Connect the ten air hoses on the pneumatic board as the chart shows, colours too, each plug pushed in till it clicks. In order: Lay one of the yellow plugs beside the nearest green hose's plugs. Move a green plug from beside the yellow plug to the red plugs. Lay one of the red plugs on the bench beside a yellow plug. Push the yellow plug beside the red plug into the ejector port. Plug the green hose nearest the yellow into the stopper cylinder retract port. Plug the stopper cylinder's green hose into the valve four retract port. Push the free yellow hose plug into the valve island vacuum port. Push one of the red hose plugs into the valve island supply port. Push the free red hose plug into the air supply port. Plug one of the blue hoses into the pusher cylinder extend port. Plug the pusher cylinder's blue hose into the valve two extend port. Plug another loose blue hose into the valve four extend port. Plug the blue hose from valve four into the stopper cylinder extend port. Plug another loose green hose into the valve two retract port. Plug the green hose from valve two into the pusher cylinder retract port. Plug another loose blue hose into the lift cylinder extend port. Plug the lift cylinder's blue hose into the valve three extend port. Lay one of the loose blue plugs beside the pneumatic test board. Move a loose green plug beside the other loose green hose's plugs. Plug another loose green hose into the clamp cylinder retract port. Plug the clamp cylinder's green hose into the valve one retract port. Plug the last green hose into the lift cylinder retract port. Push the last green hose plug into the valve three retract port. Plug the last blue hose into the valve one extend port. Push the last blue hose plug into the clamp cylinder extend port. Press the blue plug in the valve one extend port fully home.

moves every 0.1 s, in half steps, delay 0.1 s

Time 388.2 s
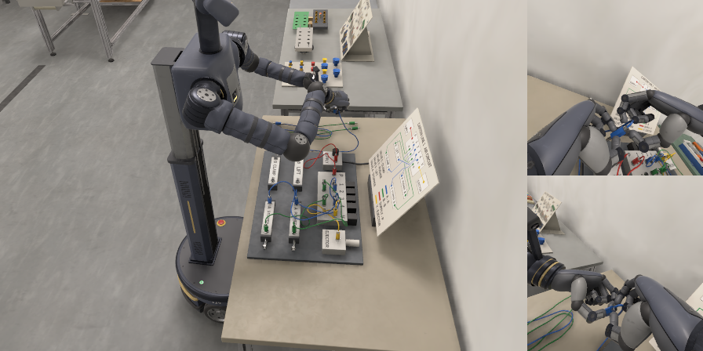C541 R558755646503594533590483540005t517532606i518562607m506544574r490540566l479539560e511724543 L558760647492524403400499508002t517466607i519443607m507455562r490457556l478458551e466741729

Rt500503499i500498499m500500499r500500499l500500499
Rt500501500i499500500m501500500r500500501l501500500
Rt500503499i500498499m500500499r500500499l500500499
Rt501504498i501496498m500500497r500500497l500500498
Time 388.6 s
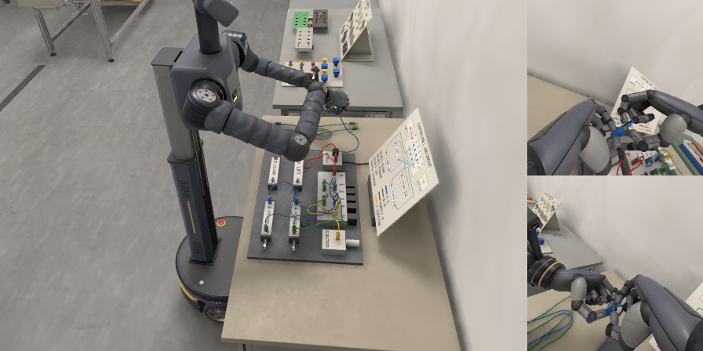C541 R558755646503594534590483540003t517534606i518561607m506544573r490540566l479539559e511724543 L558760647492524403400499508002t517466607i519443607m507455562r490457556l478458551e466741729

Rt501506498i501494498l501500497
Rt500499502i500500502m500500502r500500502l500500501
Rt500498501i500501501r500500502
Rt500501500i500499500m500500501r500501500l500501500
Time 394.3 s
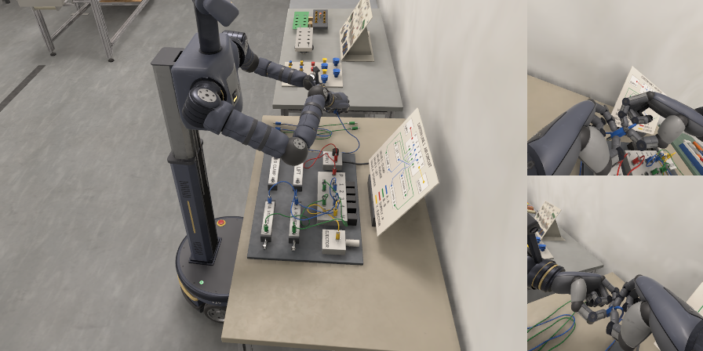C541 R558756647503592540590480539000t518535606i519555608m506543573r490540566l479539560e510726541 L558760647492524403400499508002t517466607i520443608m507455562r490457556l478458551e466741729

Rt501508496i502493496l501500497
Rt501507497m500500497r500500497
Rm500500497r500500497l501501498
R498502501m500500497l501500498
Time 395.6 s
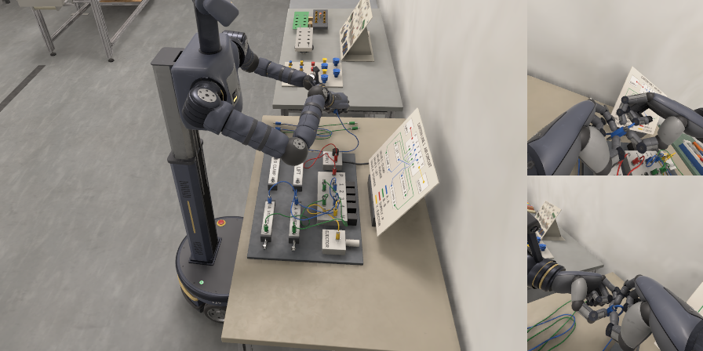C541 R558756647503592540590480539005t517532607i518562608m506543571r490541565l479539559e509726541 L558760647492524403400499508002t518466607i520443608m507455562r490457556l478458551e466741729

R500494497t500501500i500499500
R499496498i500499500m499501502
hold
hold
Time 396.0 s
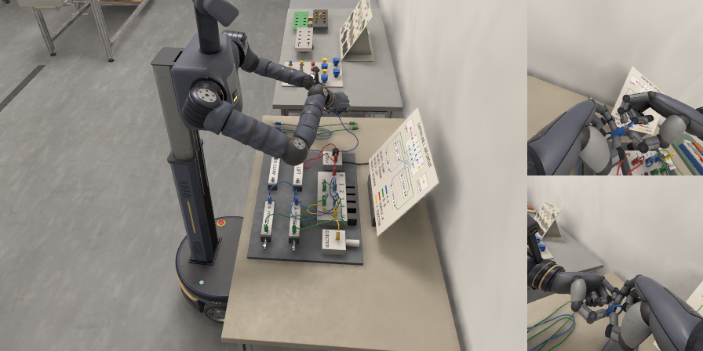C541 R558756646503592540590480539005t517532607i518562608m506543575r490541566l478539560e510726541 L558760647492524403400499508002t518466607i520443608m507455562r490457556l478458551e466741729

R500500500
hold
Rm500501500
hold
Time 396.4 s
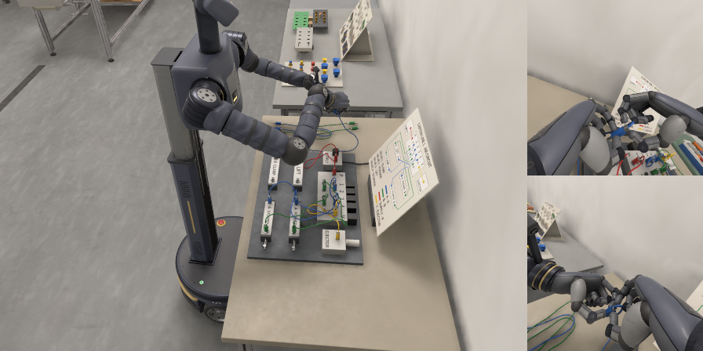C541 R558755646503592540590480539005t517532607i518562608m506544576r490541566l478539560e510726541 L558760647492524403400499508002t518466607i520443608m507455562r490457556l478458551e466741729

Rm501500500 Lt503491496
R500500503494500502500
R501498504487500502500t500502500i500497500
R499498506488498501500t500502499i500498499m500500499
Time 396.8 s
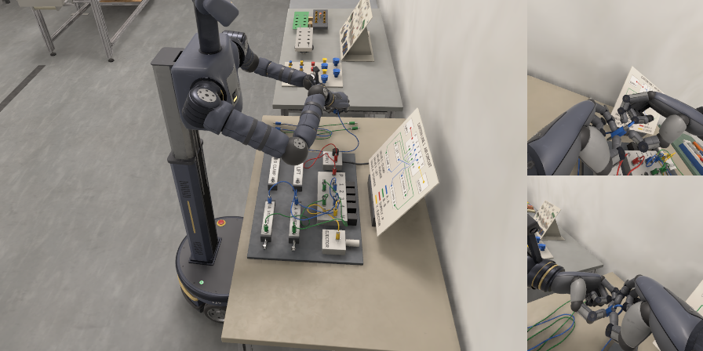C541 R558756646503592538590481539005t517533607i518562608m506544575r490541566l478539560e510725541 L558760647492524403400499508002t519466607i520443608m507455562r490457556l478458551e466741729

Rt500501500i500498500
Rt500501499i500498499
Rt500499500i500499500m500500501
R500502500t500501499i500498499m500500501
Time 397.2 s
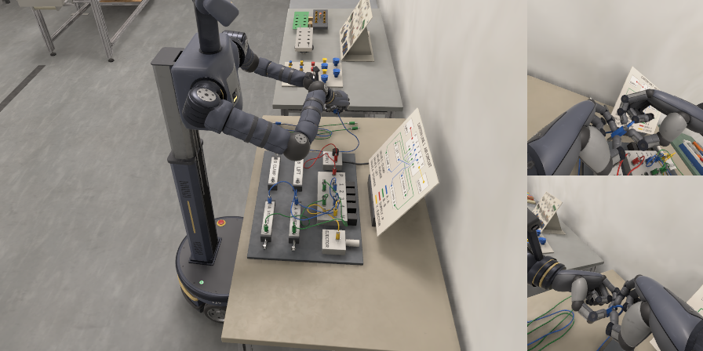C541 R558755647502594534590484541002t517534607i518560608m507544573r490541566l478539560e511723543 L558760647492524403400499508002t519467607i520443608m507455562r490457556l478458551e466741729

R500506503t500501500i500499500
R498506504t500504500i500496500
R500504503i500496501
Rt500498500i500496500
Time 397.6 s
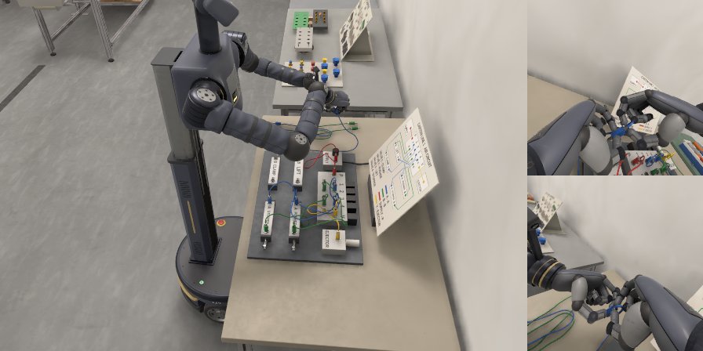C541 R558756647502594534590484540000t517536606i518557608m507544574r490541566l478539560e511724543 L558760647492524403400499508002t519466607i520443608m507455562r490457556l478458551e466741729

Rt500500499i500498499
Rt501504498i501496497m500500498r500500498l501500498
Rt501508497i501494497m500500497r500500497
Ri501494497m500500497l501500497
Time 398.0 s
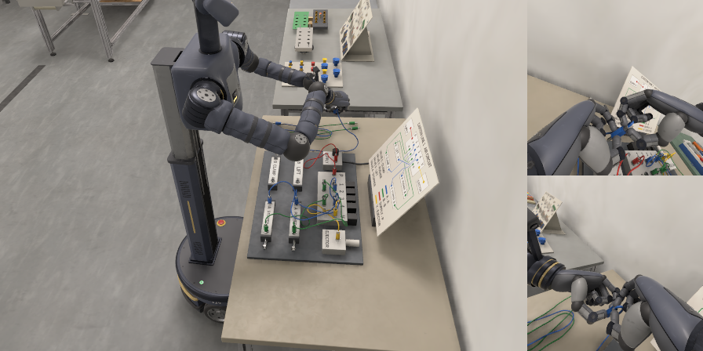C541 R559756647502594534590484540000t517536606i519555607m507544573r490541565l479539559e511724544 L558760647492524403400499508002t519467607i520443608m507455562r490457556l478458551e466741729

Rm500500497r500500497l501500497
Rm500500497r500500497
Rm500500497l500500498
Rm500500497r499500497l500500498
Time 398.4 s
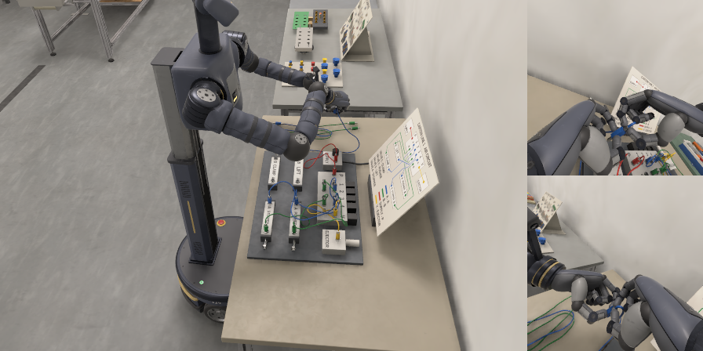C541 R559756647502594534590484540000t518537605i519555607m507544569r491541562l479539556e511724544 L558760647492524403400499508002t519466607i520443608m507455562r490457556l478458551e466741729

hold
Rm500500497r500501497l500501498
hold
hold
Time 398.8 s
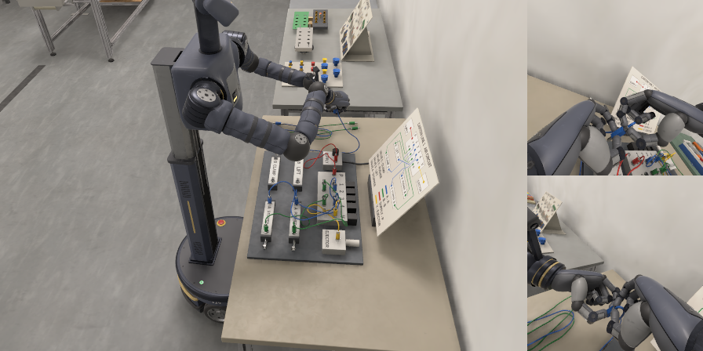C541 R559756647502594534590484540000t518537605i519555607m507544565r490541559l479539553e511724544 L558760647492524403400499508002t519467607i520443608m507455562r490457556l478458551e466741729

Rm500501498r499501498l500501499
L500500500
hold
Rr500501499l500501499
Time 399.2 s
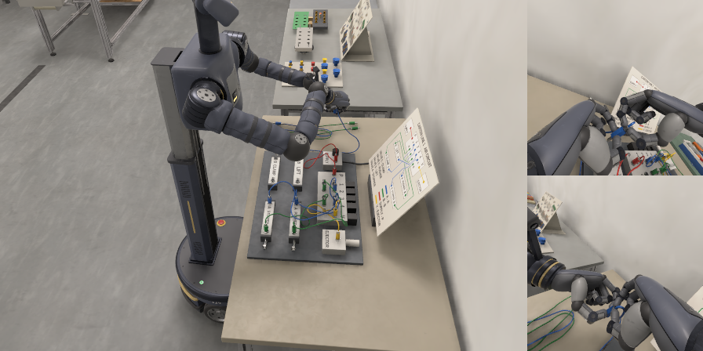C541 R559756647502594534590484540000t518537605i519555607m507545563r490542556l478541552e511724544 L558760647492524403400499508002t519467607i520443608m507455562r490457556l478458551e466741729

hold
Lt501492496i500507496
Lt501497499i500503499
Lt500501500i500499500
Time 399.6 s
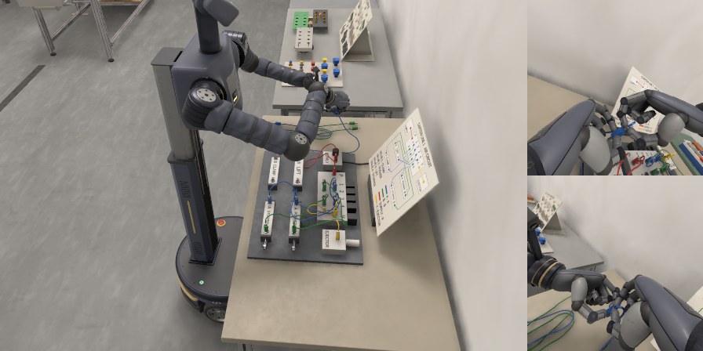C541 R559756647502594534590484540000t517537606i519555607m507545562r490543556l478542551e511724544 L558760647492524403400499508002t519467607i520443608m507455562r490457556l478458551e466741729

Lt501502500i501498500
Lt500504501i500497500
Rt501505498i501496498 Lt500504500i500496500
Rt500503499i500497499m500500501 Lt500506501i499493500m500501504r500502503l500501503
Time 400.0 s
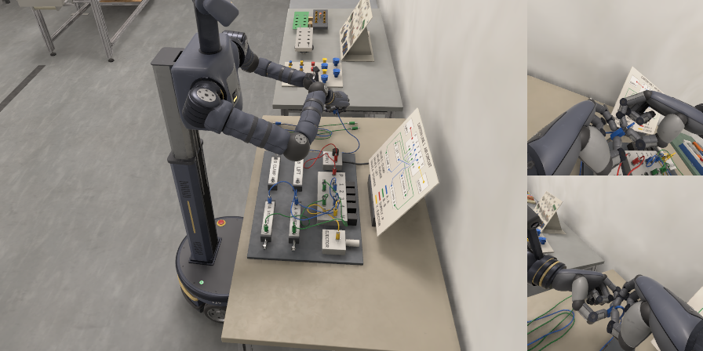C541 R558756647502594534590484541000t517537606i519555608m507545562r490543556l478542551e511724544 L558760647492524403400499508006t519469607i520441608m507455562r490457556l478458551e466741729

Rm500500502r500500501l501500501 Lt499502499m500502507r500503504
Rr500500502l501499502 Lt499500499i498496500m500501508r500502506l501502506
Ri501497498m500500502 Lm500500506l500501503
Li499499500m500500505l500500503
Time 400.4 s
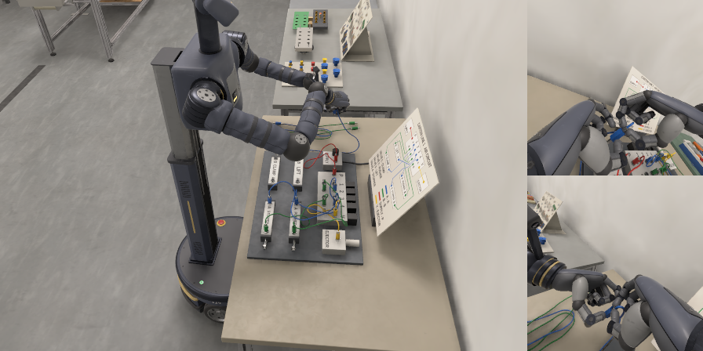C541 R558756647502594534590484541000t517537606i519555608m507545564r490543557l478541552e511724544 L558760647492524403400499508012t518473607i519435608m507457569r490460560l478460554e466741729

L500496510r500500502l500500502
L502492526r500500502
L503486553501500502500r500500502
R499500498 L505484576504500502500r500500502l501500501
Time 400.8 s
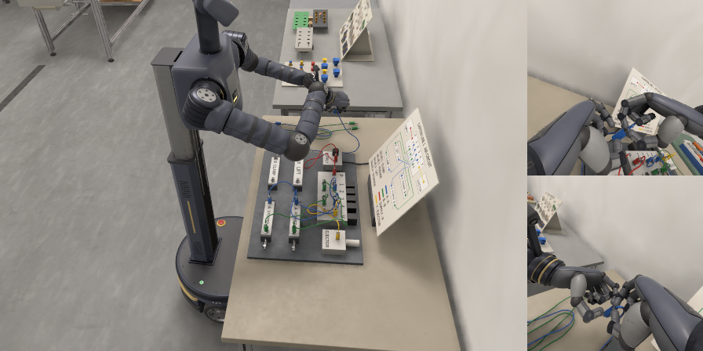C541 R558756647502594534590484541000t517537606i519555608m507545565r490543558l479541553e511724544 L559759649492524403400499508012t518472606i518434608m507457574r490460564l478460558e466740730

R494502482 L512496569517498512500
R487504457501498502500 L518518544535496526500
R477508424500496503500 L523528523545496533500l500501501
R464512399498494504500 L521532514547498535500
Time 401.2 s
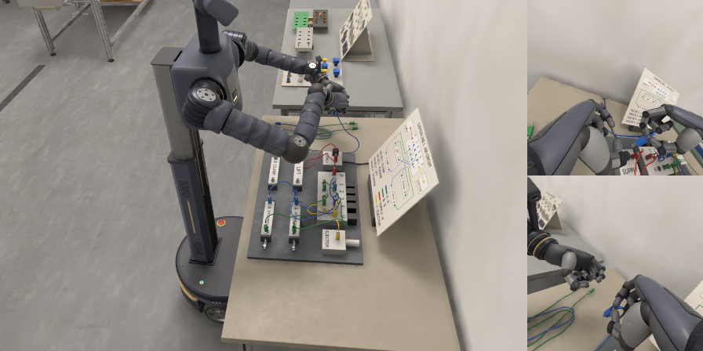C541 R557757645502594534590484541000t517537606i519555608m507545565r490543558l479541553e510725539 L560759662492532406401491506012t518472606i518434608m507457574r490460566l479460559e468727738

R450512388497494502500i500496498m500499501r500499501e460494392 L516538511548498536500
R438510386494494502500t501504498m500499500 L507544510548494536500
R429506390490496500500t501505498i501495498m500500499r500500499l500500499 L494552505547490535500
R421504397487500500500t501506497i501494497m500501498l500501499 L480560497545484533500
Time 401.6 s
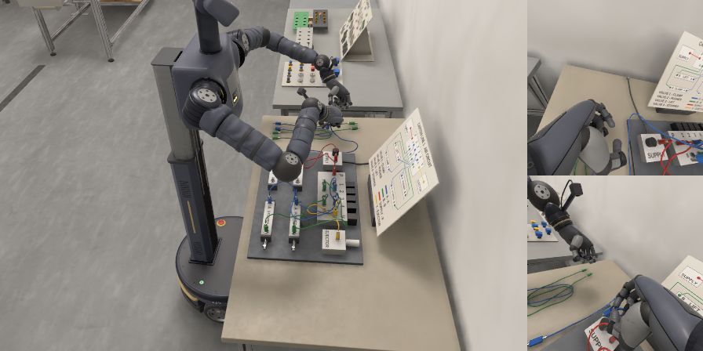C541 R547759620499595531588486545000t517537606i519555608m507544566r490542558l479541553e501724517 L564769666479562424408461494012t518472606i518434608m507457574r490460566l479461560e482715739

R415502399486502501500t501507497r500501498 L463560488545476529500
R412502401483504501500i501493496m500500499l500501499e437476420 L445556481540468523500
R415522409482504499500m500500499e432482431 L429546473534464512500
R423548418484506499500e424498443 L420534471530460503500
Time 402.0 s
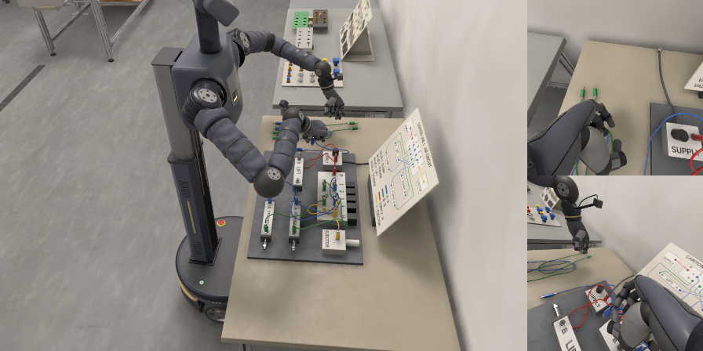C541 R529760597500598522589490544000t517537606i519555608m507545564r490543557l478542552e487721497 L556783665475578442422449465012t518472606i518434608m507457574r490460566l479461560e487719736

R442574441487504500500 L413520465529456495500
R465590464t501505498i501495498r500501499 L408514462530454493500
R484582482496500501500t501503499i501497499 L405514461530452490500
R494562492m500500501r500500501l501499501 L407518460530450490500
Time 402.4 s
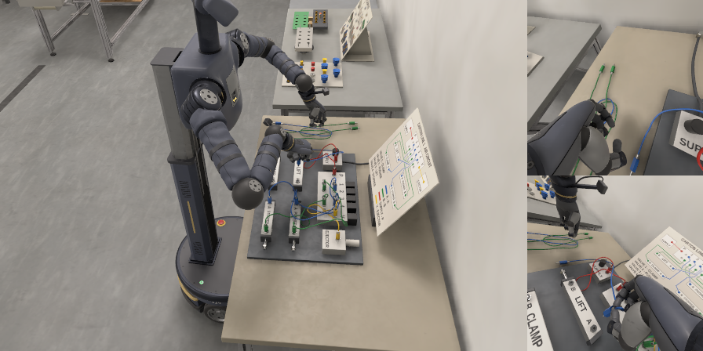C541 R517774584502599513590493543000t517537606i519555608m507545563r490543556l478542551e472724489 L538788659493590456438462432012t518472606i518434608m507457574r490460566l479461560e486727732

R499534498m500500502r500499502 L417530463528456494500
R498512501i500496498l501499502 L427546467525464496500
L450554478517476499500
L474550489508488501500
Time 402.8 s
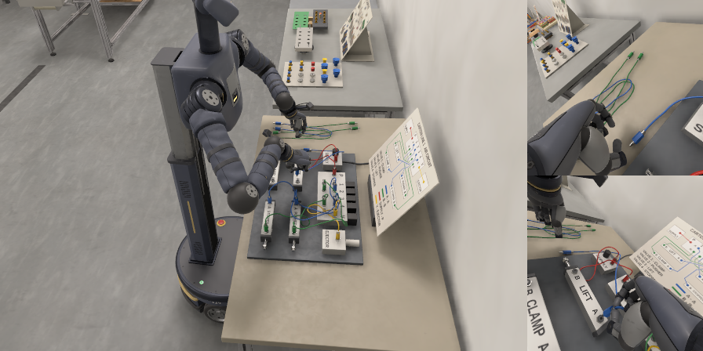C541 R516783583501599512590494543000t517537606i519555608m507545565r490542558l479541552e470728489 L522795652510596476463481409012t518472606i518434608m507457574r490460566l479461560e485747717

L490532497
hold
L500502500
L500500500500500500500
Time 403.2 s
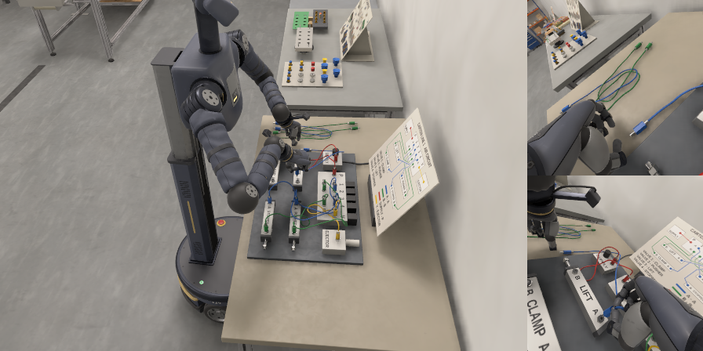C541 R516783583501599512590494543000t517536606i519555608m507545565r490542558l479541553e470728489 L518802651511597480468485407012t518472606i518434608m507457574r490460566l479461560e482751713

Rm500499501r500500501
hold
hold
hold
hold
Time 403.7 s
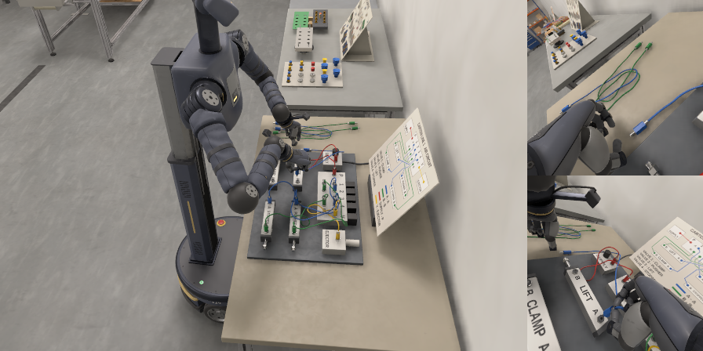C541 R516783583501599512590494543000t517536606i519555608m507544566r490542559l479541553e470728489 L518802651511597480468485407012t518472606i518434608m507457574r490460566l479461560e482751713

L498498501
L497498502
hold
R500500500
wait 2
R502512499492500496500 L509502496503496510500e523500487
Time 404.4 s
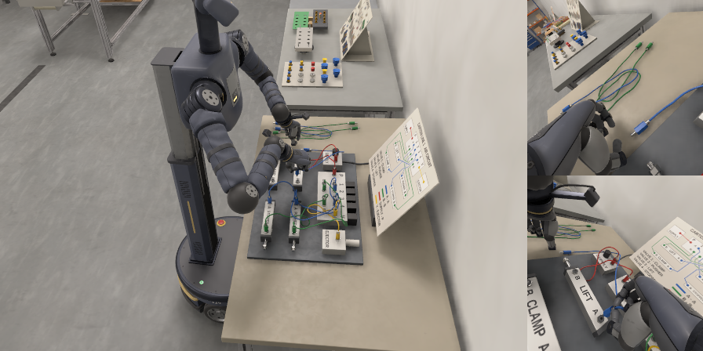C541 R516783583501599512590494543000t517536606i519555608m507544566r490542559l479541553e470728489 L518802651511597480468485407012t518472606i518434608m507457574r490460566l479461560e482751713

R503522500485502494500 L522504489506492521500e569484478
R501522502 L533508485509490531500e603464467
R502518499497500500500 L542510486511486537500e601460461
R500514497 L539514485507486535500e567478459
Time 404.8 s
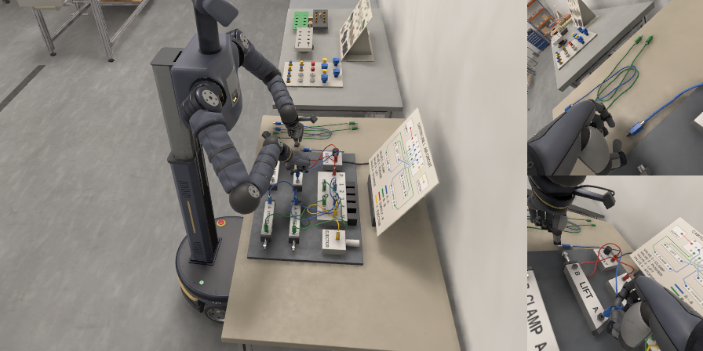C541 R516786583504600506590494542000t517536606i519555608m507544566r490542559l479541553e471731491 L520803650502599483473484405012t518472606i518434608m507457574r490460566l479461560e495748709

R497510500 L528520487503490528500e533496465
R497508502 L512524493502496516500e513504478
R498510501 L504524502
R500512500t501504498 L502516513
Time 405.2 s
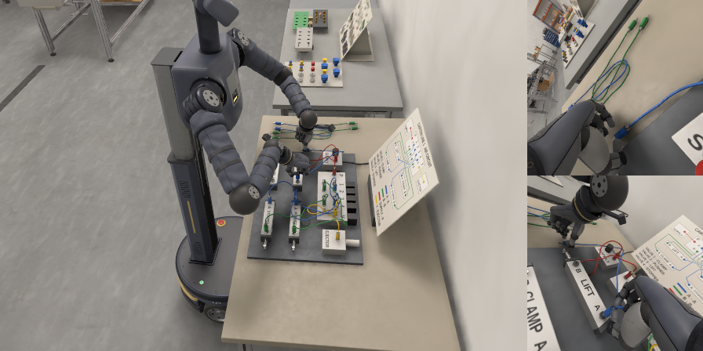C541 R516789583504600505590494543000t517537606i519555608m507544566r490542559l479541553e470732492 L527807647480597487485484402012t518472606i518434608m507457574r490460566l479461560e504745702

R500514497t501505498i501496498r500500499 L503508523
R499514498i501495497m500501499r499500498l500501499 L503502528t500501500
Rt501506498i501494497m500501498l500501498 L504500525502500499500
Rt501507498r500501498 L504504515509500498500
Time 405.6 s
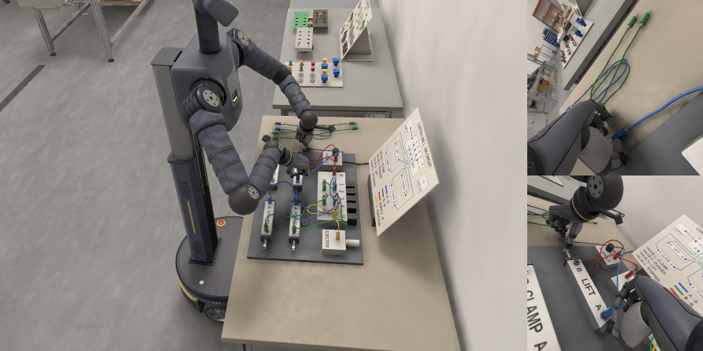C541 R516790583504600506590494543000t517537605i519555607m507544565r490542558l479541553e470732492 L527809651480597487485484402012t517472606i518434608m507457574r490460566l479461560e503745704

Ri501493497m500500498l500500499 L502506503513500498500
Rt501507497
L500502500504500499500
L500502500i500499501
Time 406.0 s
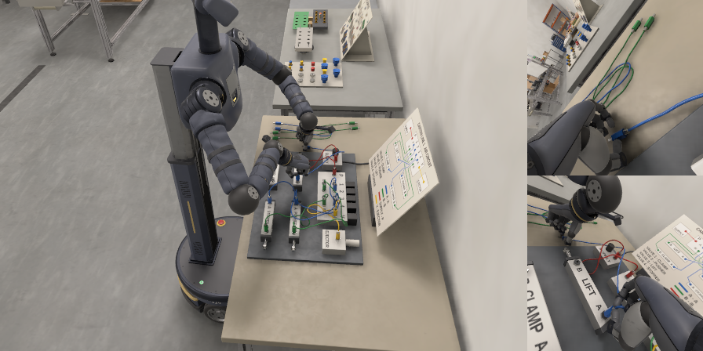C541 R516790583504600506590494543000t517537605i519555608m507545563r490543556l478542551e470732492 L528810653481598494484491402013t517473606i518434607m507457574r490460566l479461560e503745703

hold
Rt502508497i502492496 Lt500496500i500503501
R499514496t502509497 Lt500495500i500504500
R499520496 Li500505500
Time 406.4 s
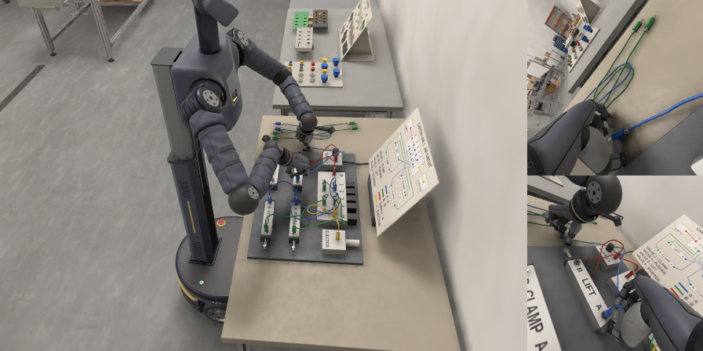C541 R516790583504600506590494543000t517537605i519555608m507545563r490543556l478542551e470732492 L528810653482598495484492402012t517472606i518434608m507457574r490460566l479461560e504745703

R496524495t501509497i500491496 Lt500497500i501505500
R496528495 Li501504500
R496530495e498506501 Lt500498500i500504500
R495528494e498504501 Lt500501500i500501500
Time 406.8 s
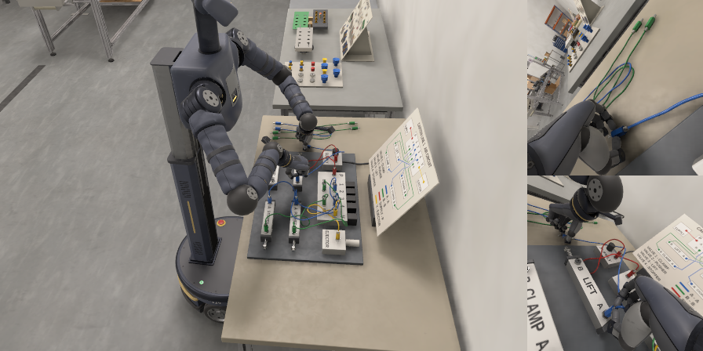C541 R516792583505600506590493543000t517537605i519556607m507545563r490543556l478542551e469733492 L527810653482598495484492402004t517468606i518440607m507457574r490460566l479461560e504745703

R495530494 Lt500498498i500503498m500500499r500500499l500500499
Lt501494497i501506497m500500497r500500497l501500497
Lt501493496
R498530494 Lt501492497i502508497m500500497r500500497l501499497
